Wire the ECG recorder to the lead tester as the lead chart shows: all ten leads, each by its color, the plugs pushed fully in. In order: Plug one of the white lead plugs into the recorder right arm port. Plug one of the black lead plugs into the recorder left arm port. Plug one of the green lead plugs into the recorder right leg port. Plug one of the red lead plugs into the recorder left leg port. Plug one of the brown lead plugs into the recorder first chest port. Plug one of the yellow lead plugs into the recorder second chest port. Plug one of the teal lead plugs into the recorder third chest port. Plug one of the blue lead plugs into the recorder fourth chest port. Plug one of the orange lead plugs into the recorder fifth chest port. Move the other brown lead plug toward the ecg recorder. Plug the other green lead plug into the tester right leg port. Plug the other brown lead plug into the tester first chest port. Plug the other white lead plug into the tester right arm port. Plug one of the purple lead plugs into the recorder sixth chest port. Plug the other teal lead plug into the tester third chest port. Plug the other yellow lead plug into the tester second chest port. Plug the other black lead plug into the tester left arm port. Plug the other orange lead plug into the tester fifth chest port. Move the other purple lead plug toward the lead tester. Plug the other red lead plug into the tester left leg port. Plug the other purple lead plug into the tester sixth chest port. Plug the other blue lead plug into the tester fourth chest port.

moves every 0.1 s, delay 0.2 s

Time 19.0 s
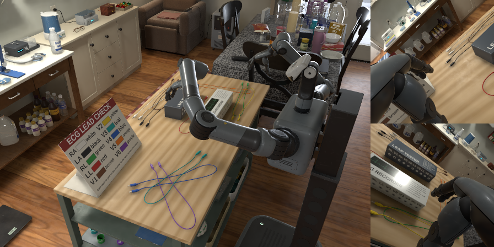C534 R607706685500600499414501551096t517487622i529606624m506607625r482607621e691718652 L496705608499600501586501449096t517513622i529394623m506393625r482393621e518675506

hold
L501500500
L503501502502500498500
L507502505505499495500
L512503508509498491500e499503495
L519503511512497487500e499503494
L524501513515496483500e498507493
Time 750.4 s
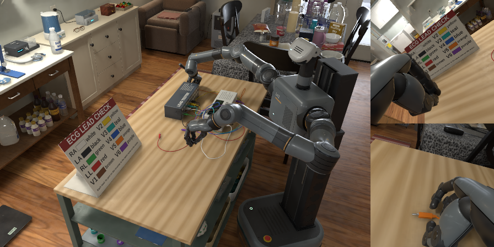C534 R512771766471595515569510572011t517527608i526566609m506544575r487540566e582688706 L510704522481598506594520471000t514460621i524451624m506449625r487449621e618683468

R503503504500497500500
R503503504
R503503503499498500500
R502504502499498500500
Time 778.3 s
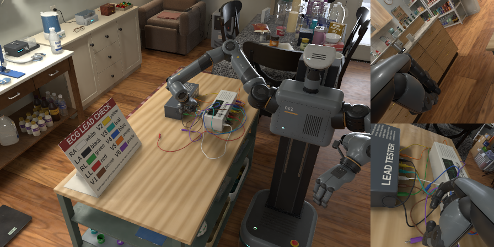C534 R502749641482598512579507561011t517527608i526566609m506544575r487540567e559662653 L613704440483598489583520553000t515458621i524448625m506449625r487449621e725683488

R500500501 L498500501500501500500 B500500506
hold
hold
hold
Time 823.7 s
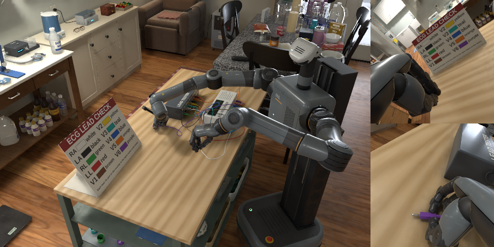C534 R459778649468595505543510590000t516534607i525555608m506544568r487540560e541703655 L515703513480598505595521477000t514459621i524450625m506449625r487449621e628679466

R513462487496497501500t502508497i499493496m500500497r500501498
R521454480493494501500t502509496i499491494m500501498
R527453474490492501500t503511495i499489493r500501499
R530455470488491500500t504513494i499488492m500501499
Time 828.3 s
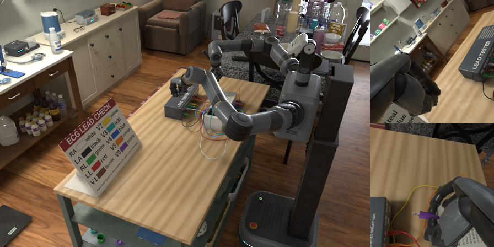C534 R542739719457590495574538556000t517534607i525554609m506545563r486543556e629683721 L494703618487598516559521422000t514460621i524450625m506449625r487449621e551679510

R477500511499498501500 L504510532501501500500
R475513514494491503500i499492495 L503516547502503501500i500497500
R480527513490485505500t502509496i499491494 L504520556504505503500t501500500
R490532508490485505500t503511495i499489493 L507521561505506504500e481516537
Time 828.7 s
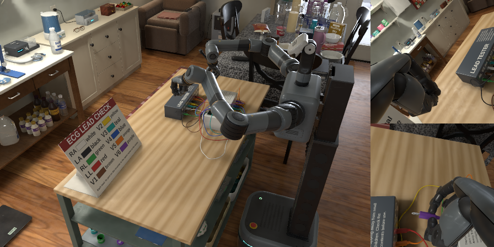C534 R535739721456590492571540558000t517534608i525554609m506545563r486543556e625684720 L495706626488598517558521421000t514460621i524450625m506449625r487449621e548681514

R498529504492488504500t503513494i499488492 L508521561506506504500
R501517501496494503500t503514493i499487490 L507521560507507504500
Rt503513494i499488491 L506523560508508504500
R500500500t503508496i499491494 L506525560509508504500
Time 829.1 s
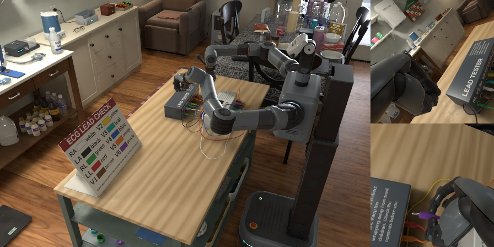C534 R531752724455585472557551564000t517534607i525554609m506545563r486543556e625690721 L497715653485596525549530418000t514460621i524451624m506449625r487449621e539688531

R500500500t503506498i499493496 L507525560509508504500e497527546
L507527559508507504500e502525545
L507529558508507504500
L507532555508507503500
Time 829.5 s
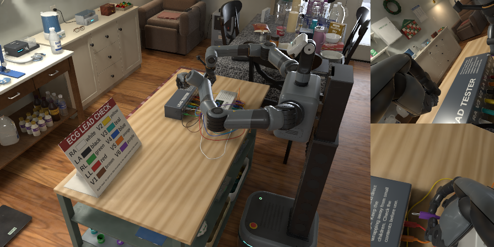C534 R531752724454584472557552564000t517534607i525554609m506545563r486543556e626691722 L499724676484592536539540417000t514460621i524451624m506449625r487449621e536699551

L508534551507506503500
L507532540505504503500
L506528528504503502500
L503516513
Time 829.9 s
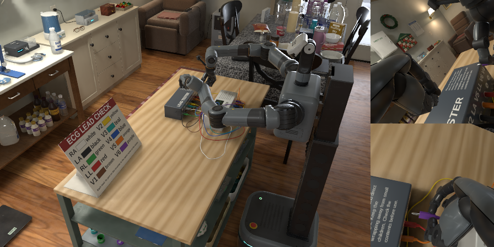C534 R531752724454584472557552564000t517534608i525554609m506545563r486543556e626691722 L503740703485587547527550418000t514460621i524451624m506449625r487449621e540709572

hold
hold
hold
L500500500
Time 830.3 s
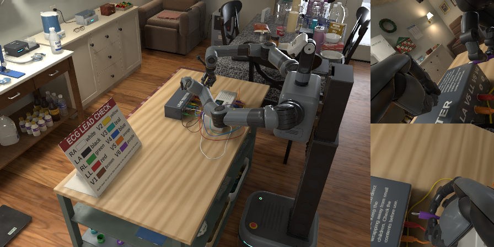C534 R531752724454584472557552564000t517534608i525554609m506545563r486543556e626691722 L504746709484585550525552419000t514460621i524451624m506449625r487449621e544714580

hold
R500505500500499500500 L500504500
R500513500 L500511501
R499519500 L500515501
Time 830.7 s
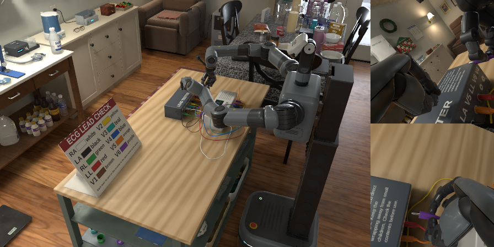C534 R531752724454584472556552564000t517534608i525554609m506545563r486543556e626691722 L504746709484585550525552419000t514460621i524451624m506449625r487449621e544715579

R499520501500499500500 L501514501499500500500
R499519501 L500511499i500496500
R499516501 L501509499
R499515501501499500500 L501510499t501491497i500502498m500504498
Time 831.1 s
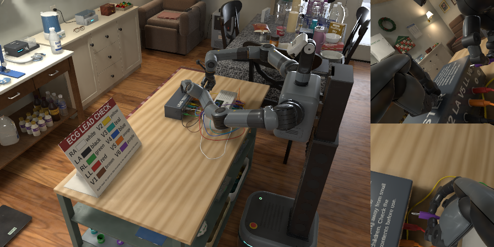C534 R531760724455584471556552565000t517533608i525554609m506545563r486543556e625693721 L504751709484586549525552418000t514460621i524451624m506449625r487449621e546717581

R499515501 L500511500t502483492i499509495m500507496
R499514502500499500500 L500511500t503479489i499511493m500509495
R498512502 Lt503482491i499511494m500510496r500504500
R497510502 Lt503486494i499510495m500510496
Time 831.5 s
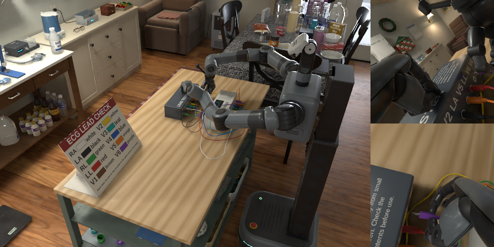C534 R530766724455585471555551566000t517533608i525554609m506545563r486543556e624696721 L504752708484585550525552419000t514455619i524451624m506448625r487449621e546719580

R497508501 Lt503491497i499507497m500508497
R496505502 Lt503495499i500505498m500507498
R495503503 Lt503499502i500503499m500505499
R495501503 Lt503500502
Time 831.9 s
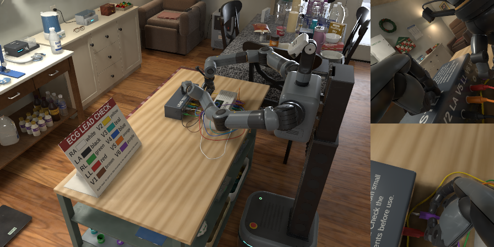C534 R530770724455585471554552566000t517533608i525554609m506545563r486543556e623698721 L504753708484585550525553419000t514454619i524451624m506448625r487452621e546719580

R494501502
R495501503 L499510502
hold
Lt503500501i499506498
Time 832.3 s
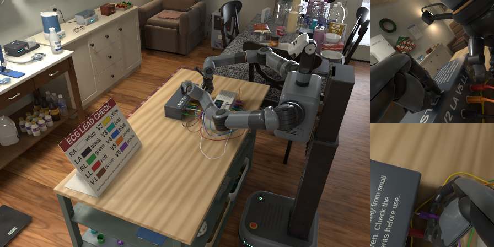C534 R528770725455585471554552566000t518533608i525554609m506545563r486543556e622699720 L504752708484585550525553419000t514454620i524449625m506447626r487453621e546719580

Li499507498
R498502501
hold
hold
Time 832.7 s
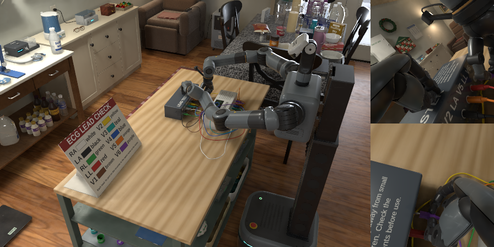C534 R528770725455585471554552566000t518533608i525554609m506545563r486543556e621699720 L504752708484585550525553419000t514453620i524448625m506447626r487453621e546719580

R497502502 L499512502t503499501i500505498m500504497r500496500
R495501502500499499500 L499514502t503498500
R493501502t502508496i499492494 L500515502t503497500i500506497m500505497
R491502503t502510496i499490493 L499516502t504496500
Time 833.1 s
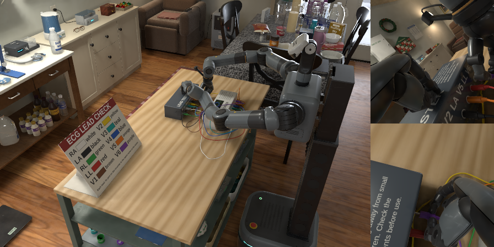C534 R528770725455585471554552566000t518533608i525554609m506545563r486543556e621699720 L504752708484585550525553419000t514453620i524448625m506446626r487451621e546719580

R490502504t503511495i499489492 Lt504496500i499507497m500507497
R490502504t503513494i499487491 Lt503501502m500507498r500504500
R489502504t504514493i499485489 Lt503503501i500504498m500505497r500500499
R488502504t505515492i499484488 Lt503504502i500503499r500499500
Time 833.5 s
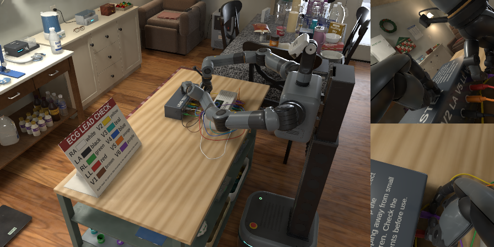C534 R526770726456585471555551567000t517534607i525555609m506545563r486543556e619699719 L504753708484585550525553419000t514451620i524449625m506445626r487449621e546720580

R488501504t506515493 Lm500505497
R488501504 Lt504498500i499506497m500507497
R491502502 Lt504497500i499507497
Li499507497
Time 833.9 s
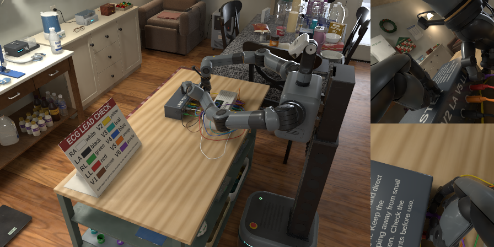C534 R524770727456585471555551566000t515535606i525555609m506545563r486543556e617700718 L504753708483585550525553419000t514451620i524448625m506445626r487449621e546720580

hold
Lt504499500i500506497
Rt505511496i499487492
R496502501t502504499i500495498
R500502499t500499500i500501500 Lt504496499i499508497m500508497
R501502498t500498500 Lt504498500i499507497
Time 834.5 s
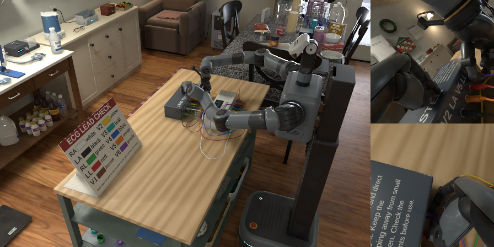C534 R524770727456585471555551566000t515535606i525555609m506545563r486543556e617700718 L505753708483585550525553419000t514451620i524448625m506445626r487449621e546720580

R501503498i500501499 L498514503i499510497m500509497r500504500
Rt500497499i500501499 L499506501499499499500t504502501i499507498m500508497
R500503500t500494501i501506500m500500502r500499502 L500496499500500500500
Rt501493501i501510500m500499506r500498505 L499485495500500500500t503502501i500505498m500505497r500499500
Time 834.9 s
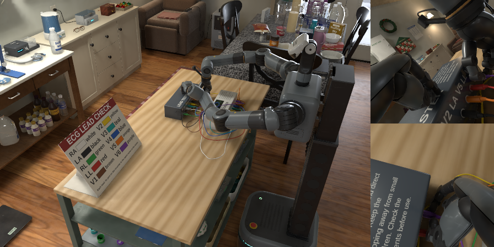C534 R525770726455585471554551567001t515533607i525558609m506545563r486543556e618699719 L504752708484585550525553419000t514452621i524449625m506445627r487450621e546720580

R502497499i501508500m500500506r500497506 L498475487499499500500i500503498r500496500
R505486496t501498500i500503500m500500506r500498507 L496465475498498499500t503498500e483475474
R508475492501498500500t501500500m500500505r500499505 L494459466496496499500t503497500m500504498e482470466
R513469478504492499500m500499505r500500504 L493461458495495498500t504496499i500503498e484471462
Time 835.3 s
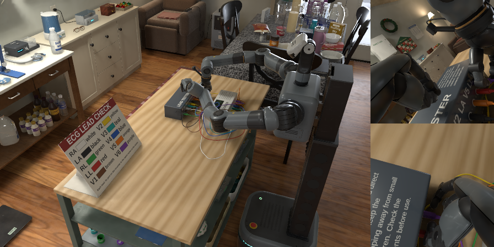C534 R525770726456585471554551567012t516527607i526566609m506544568r487541561e619699719 L504747705483585550526552419000t514455622i524450625m506447626r487451621e544718576

R518467463506487498500 L494464452494495497500
R519468453508483498500 L494467448494494497500t503500500i500501499m500504498
R518470448510480499500 L494470446493494497500t502503501i500499500m500502499
R517473445510478499500 L494475445493493496500
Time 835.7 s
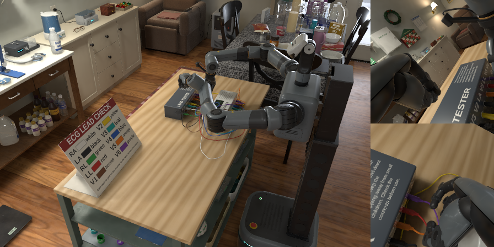C534 R532756714461587471545546577011t517527607i526566609m506544574r487540566e625692721 L501729685482589542534546418000t514455622i524450625m506447626r487448621e537706559

R516475444510478500500e500491499 L494476444493493496500t502502500e504472457
R516480444509480501500e493486495 L494478444492493496500
R516487446508482501500 L494479443492493496500
R512500458506487501500 L494479443493494496500m500502498
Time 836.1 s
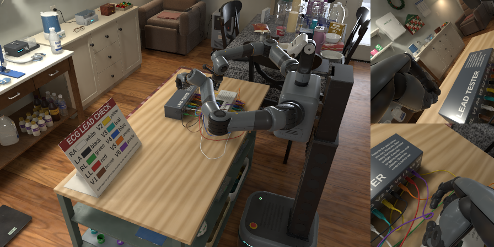C534 R540745691470592474518532593011t517527607i526566609m506544575r487540567e627686721 L498718661483593532544536418000t514457622i524450625m506447626r487448621e537695540

R508513472504492500500 L494480443494494496500t501501500i500498500
R504512486501496500500 L493480445494494496500m500502499
R501504496500498500500 L493482448495495496500
L494485455496497497500t501501500i500497500e519484473
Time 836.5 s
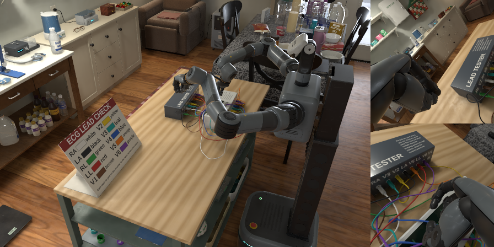C534 R545746675473593477501524597011t517527607i526566609m506544575r487540567e623683719 L496709636485596522554526420000t514457621i524451624m506447625r487448621e543686522

L495489465497498498500t501501500e515488481
L497493480
Lt501501500
R500501501 L499500500
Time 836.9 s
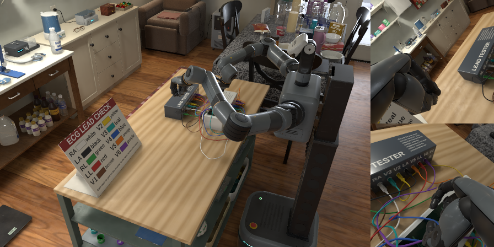C534 R545746674473593477500524597011t517527607i526566609m506544575r487540567e622683719 L494703619487598517558521422000t514458621i524451624m506448625r487448621e550680511

Lt501501500
Li500496501
Lt500501501
R501503500
R503508500 Lt500502500
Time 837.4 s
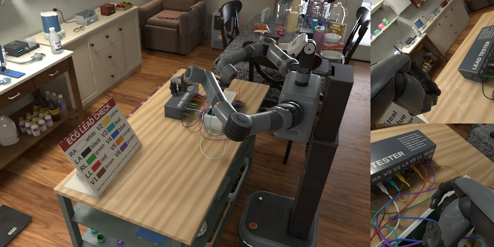C534 R545747675473593476500525597011t517527607i526566609m506544575r487540567e623684719 L494703618488598516559520422000t514458620i524451624m506448625r487448621e551680510

R505511500
R505511500500501500500
R504509501
hold
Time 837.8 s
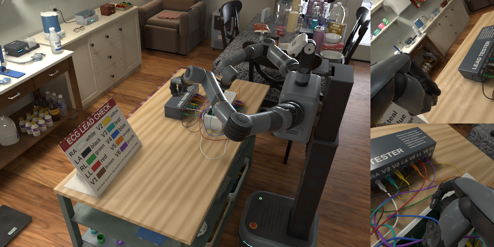C534 R546750674473593476500525597011t517527607i526566609m506544575r487540567e623685720 L494703618488598516559520422000t513459620i524451624m506448625r487448621e551680510

Lm500501499
R500500500 Lt501500501
hold
R500501500
R500503500500500499500
R500505500 Lm500502499
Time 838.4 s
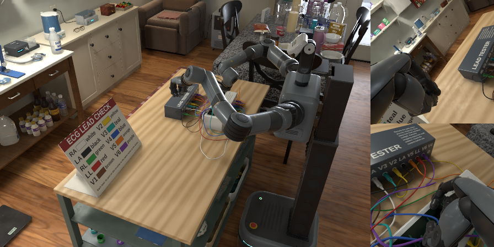C534 R547752675473593477501525597011t517527607i526566609m506544575r487540567e623685720 L494703618488598516559520422000t514459621i524451625m506448625r487448621e551680510

R500506500
R500506500501500500500
R500504500
hold
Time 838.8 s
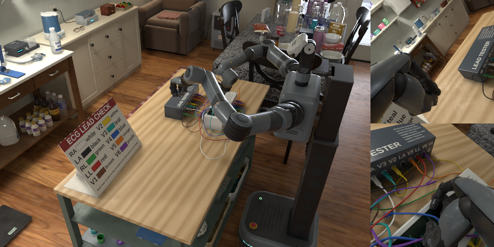C534 R547754675474594477501525597011t517527607i526566609m506544575r487540567e623686720 L494703618488598516559520422000t514459621i524450625m506449625r487448621e551680510

hold
hold
Rt500504500i499495500
R500500500499499501500
Rt500504500i499495500
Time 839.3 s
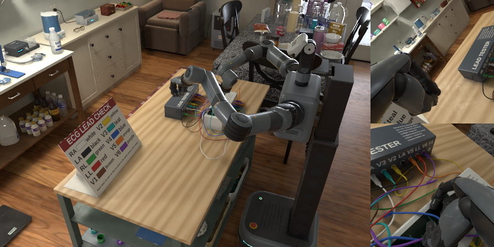C534 R547755675474594477501524597011t517527607i526566609m506544575r487540567e622687720 L494703618488598516559520422000t514459621i524450625m506449625r487448621e551680510

Ri499495500
Ri499495500
Rt500502500i499495500 Li500497500
Rt500503500i499495500 Lt501500500
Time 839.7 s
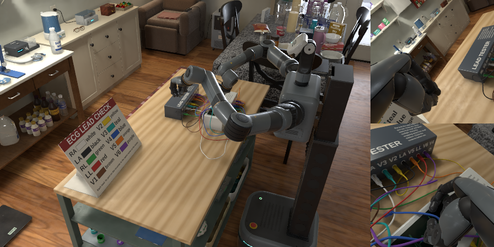C534 R547755675473593476500525597003t517531607i525559609m506544575r487540567e623687720 L494703618488598516559520422000t514459621i524450625m506449625r487448621e551680510

Rt500504500i499495500
Rt500504500i499495500
Rt500504500i499495499
Rt500504500i499495498
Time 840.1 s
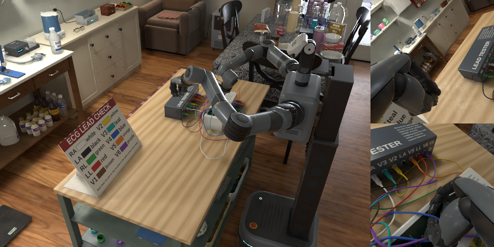C534 R547755675473593476500525597000t517535608i524553609m506544575r487540567e623687720 L494703618488598516559520422000t514459621i524451624m506449625r487448621e551680510

Rt500505500
Rt500501499i500499499
Rt501507496i499493495m500500499r500500499
Rt502513493i499487491m500500497r500500497
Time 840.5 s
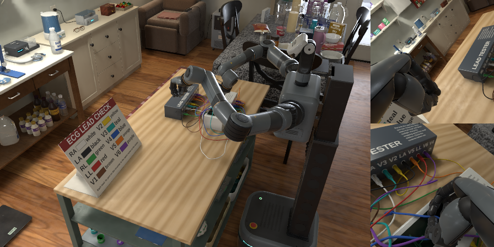C534 R547755675473593476500525597000t517537609i524551610m506544575r487540567e623687720 L494703618488598516559520422000t514459621i524451624m506449625r487448621e551680510

Rt503517490i499483487
Ri499484488m500500497r500500497
Rm500500497r500500497
Rm500500497r500500497
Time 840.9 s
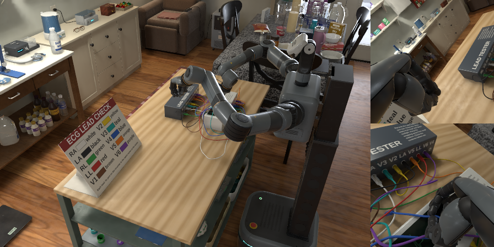C534 R547755675473593476500525597000t517537607i524550609m506544572r487540564e623687720 L494703618488598516559520422000t514459621i524451624m506449625r487448621e551680510

R501498501m500500497r500500497
R502495501t503515492m500500497r500500497
R503492502m500500497
R504490504m500500497r500501498
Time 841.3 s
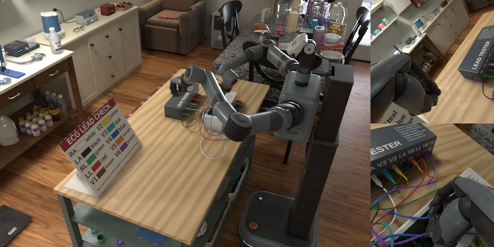C534 R547755675473593476500525597000t517539606i524547607m506544568r487540560e623687720 L494703618488598516559520422000t514459621i524451624m506449625r487448621e551680510

R505489505
R506489505m500501498r500501499
R506491506r500501499
R506493505r500501499
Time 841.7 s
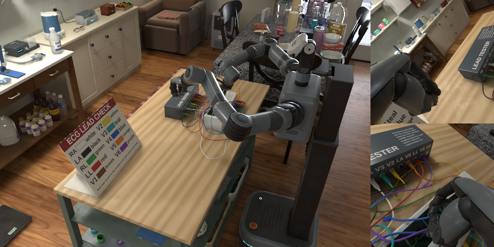C534 R549750677473593476500525597000t517540606i524548607m506544565r487541558e626685721 L494703618488598516559520422000t514459621i524451624m506449625r487448621e551680510

R504495503r500501499
R502498501
hold
hold
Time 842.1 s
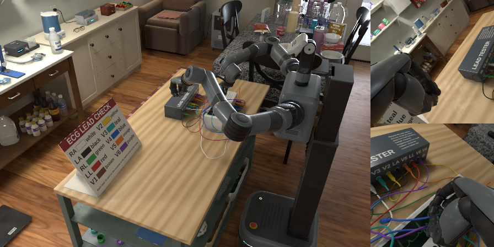C534 R551747678473593476500525597000t517540606i524548607m506545564r486542557e630683722 L494703618488598516559520422000t514459621i524451624m506449625r487448621e551680510

hold
hold
R501495502500497500500
R502490504500494500500
R504485505500492500500
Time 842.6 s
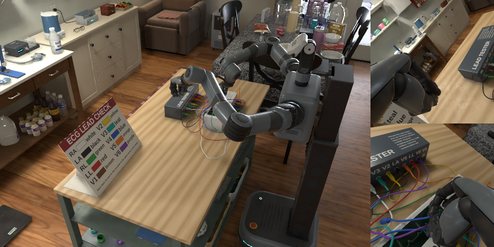C534 R551748678473593476500525597000t517540606i524548607m506545564r486543556e630683722 L494703618488598516559520422000t514459621i524451624m506449625r487448621e551680510

R505482507500491500500
R506480510500489500500
R507480513500488500500
R510483516500488500500
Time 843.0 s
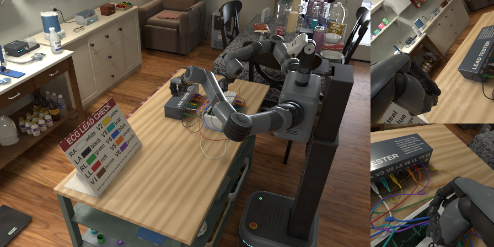C534 R553742681476593474490525596000t517540606i524548607m506545564r486543556e636680723 L494703618488598516559520422000t514459621i524451624m506449625r487448621e551680510

R511487519500488500500
R512491522500487500500
R513494523500487500500
R512496524500488500500
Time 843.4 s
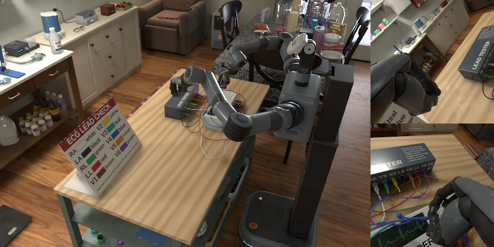C534 R556735687481593470472524593000t516540606i524548607m506545564r486543556e649677723 L494703618488598516559520422000t514459621i524451625m506449625r487448621e551680510

R512498523500489500500
R511499521500489500500i499486490
R510499520500490499500
R508499518500492499500
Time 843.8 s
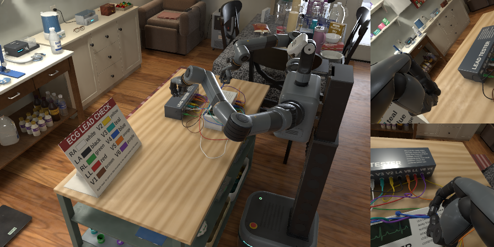C534 R562733697487593467455524586000t516540606i524547607m506545564r486543556e664675721 L494703618488598516559520422000t514459621i524451625m506449625r487448621e551680510

R507500515500493500500t504515492i499486489
R505500509
R503499505t504516492
hold
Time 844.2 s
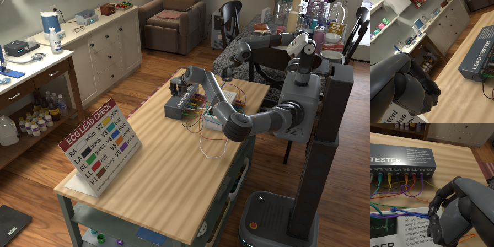C534 R565733703492593465445525580000t516540606i524547608m506545564r486543556e670673718 L494703617488598516559520422000t514459621i524451625m506449625r487448621e551680510

hold
R500494498
R499488494
R498484488 L501500500
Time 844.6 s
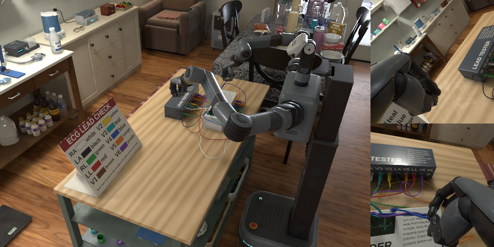C534 R565733704492593465443525578000t515541606i524547608m506545564r486543556e671673718 L494703617488598516559520422000t514459621i524451625m506449625r487448621e551680510

R496481484
R496479481
R496478479
R496478477
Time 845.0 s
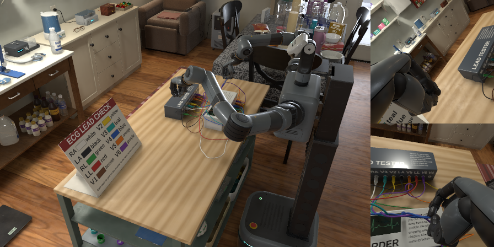C534 R565727701492593465443524579000t515541606i524547608m506545564r486543556e669673719 L494703618488598516559520422000t514459621i524450625m506449625r487448621e551680510

R497479478
R498488486
hold
R500499500
